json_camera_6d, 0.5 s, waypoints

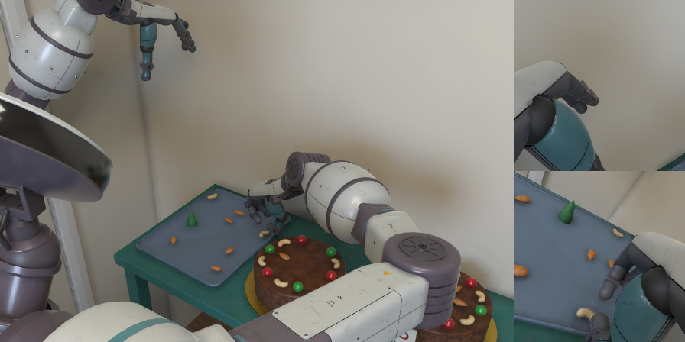R 21 142 1410, -1 84 55, -66 -42 63, 9, tips 24 37 133, 26 79 135, 8 55 93. L -210 -265 1294, 15 74 66, -63 58 -52, 119, tips 22 14 152, 30 -130 154, 6 -130 154. Camera 1726, -2 -86 -52
{"right": {"position": [0.021, 0.142, 1.410], "rotation": [-0.755, 0.349, -0.555, -0.656, -0.420, 0.627], "gripper": 0.009, "thumb": [0.024, 0.037, 0.133], "index": [0.026, 0.079, 0.135], "middle": [0.008, 0.055, 0.093]}, "left": {"position": [-0.210, -0.265, 1.294], "rotation": [0.765, 0.337, -0.549, -0.627, 0.583, -0.517], "gripper": 0.119, "thumb": [0.022, 0.014, 0.152], "index": [0.030, -0.130, 0.154], "middle": [0.006, -0.130, 0.154]}}

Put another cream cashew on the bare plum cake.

{"right": {"position": [0.018, 0.162, 1.417], "rotation": [-0.756, 0.352, -0.552, -0.655, -0.422, 0.627], "gripper": 0.009, "thumb": [0.024, 0.037, 0.133], "index": [0.026, 0.079, 0.135], "middle": [0.009, 0.054, 0.091]}, "left": {"position": [-0.209, -0.265, 1.294], "rotation": [0.766, 0.341, -0.546, -0.627, 0.583, -0.517], "gripper": 0.119, "thumb": [0.022, 0.014, 0.152], "index": [0.030, -0.130, 0.154], "middle": [0.006, -0.130, 0.154]}}
